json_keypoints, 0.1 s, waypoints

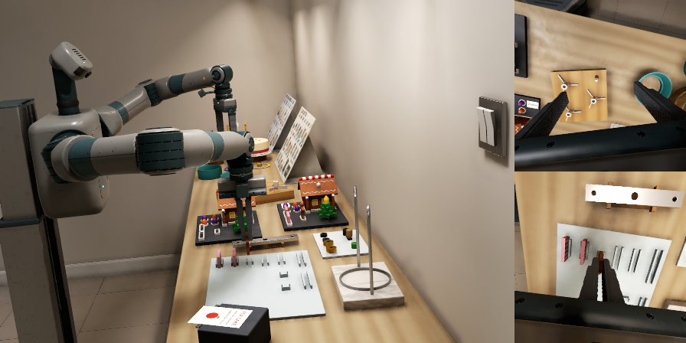R 535 -297 88, 0 0 -100, 99 -10 0, 7. L 553 450 226, 0 0 -100, -28 96 0, 128. Base. Camera 411 -1873 643, 10 97 -23, 99 -13 -8
{"right": {"points": [534.8, -296.9, 207.9, 521.3, -295.9, 87.9, 548.5, -298.8, 87.9]}, "left": {"points": [553.3, 450.0, 346.3, 532.5, 520.8, 226.2, 573.6, 378.6, 226.4]}, "base": [0.0, 0.0, 0.000]}

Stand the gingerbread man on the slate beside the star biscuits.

{"right": {"points": [528.9, -281.3, 234.6, 515.4, -279.4, 114.6, 542.2, -282.2, 114.5]}, "left": {"points": [553.0, 450.0, 345.9, 532.7, 521.6, 226.2, 572.7, 379.1, 225.6]}, "base": [0.0, 0.1, 0.001]}
